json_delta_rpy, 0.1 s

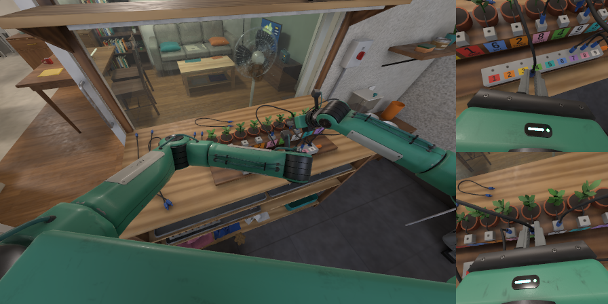R 718 -221 156, 64 31 -70, 43 -90 -1, 11. L 537 -142 111, 69 5 -72, 3 -100 -4, 11. Base. Head 6 49. Camera 133 5 598, 65 8 -76, 11 -99 0

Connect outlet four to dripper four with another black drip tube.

{"right": {"position": {"x": 4.1, "y": 2.0, "z": -5.8}, "grip": 0.00}, "left": {"position": {"x": 16.1, "y": -0.5, "z": -4.6}, "rotation": {"roll": -0.4, "pitch": 0.0, "yaw": 0.4}, "grip": 0.00}}
